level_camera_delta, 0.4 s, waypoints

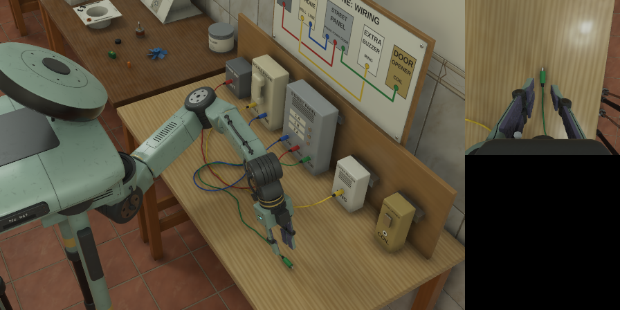R 138 1172 921, 22 96 -14, -82 10 -56, 30. Base. Camera 1236, 0 68 73, 100 -1 0

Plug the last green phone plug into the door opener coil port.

R511544493500500500492 B500500500
